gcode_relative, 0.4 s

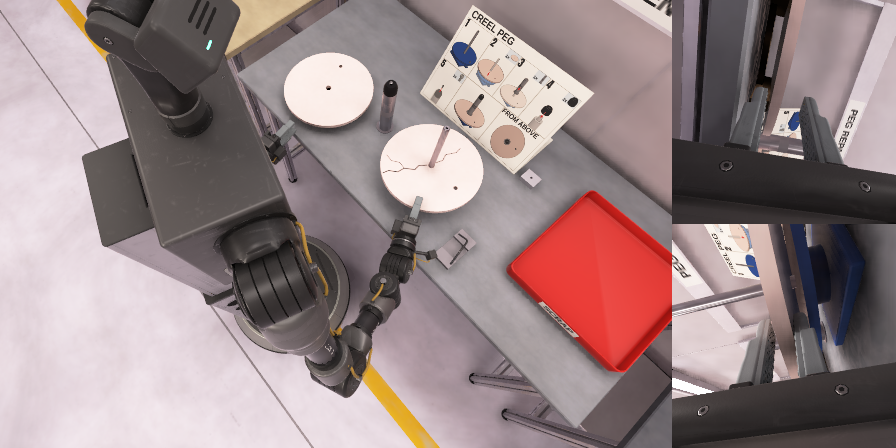R 484 -89 78, 71 71 -4, -3 -3 -100, 18. L 250 334 38, 88 47 0, 0 0 100, 30. Base. Camera 124 -399 1086, 11 33 -94, 91 -41 -3

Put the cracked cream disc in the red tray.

T1 G91 G1 X2.0 Y2.2 Z0.8 A0.0 B0.0 C0.0 S27.5
